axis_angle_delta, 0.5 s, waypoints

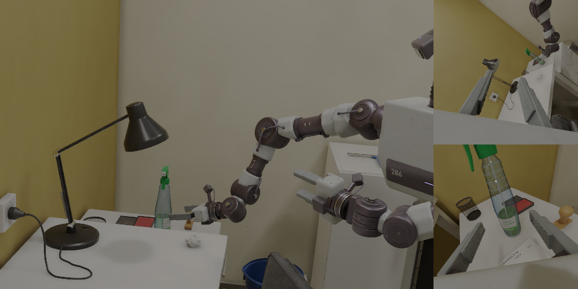R 342 -773 726, 34 -89 -30, -94 -35 -2, 93. L 491 -103 1084, -6 -100 3, -33 -1 -95, 50. Camera 1583 832 1575, -63 -73 -28, -77 64 7

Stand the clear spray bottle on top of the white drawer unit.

right position: -0.6 1.8 1.6; rotation: -0.24 0.57 0.79 0.3
left position: 0.0 0.0 0.0; rotation: 0.99 0.05 0.14 0.7
